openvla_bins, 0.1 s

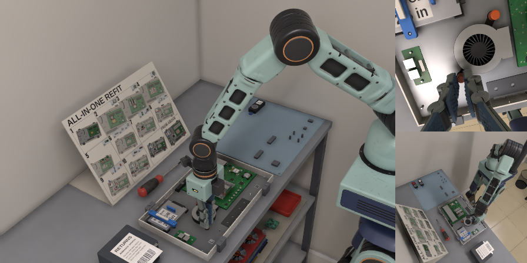R 25 249 1393, 3 80 60, 56 -51 65, 10. Base. Camera 1077, -3 -80 -60

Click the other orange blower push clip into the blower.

128 129 129 128 128 128 1 128 128 128
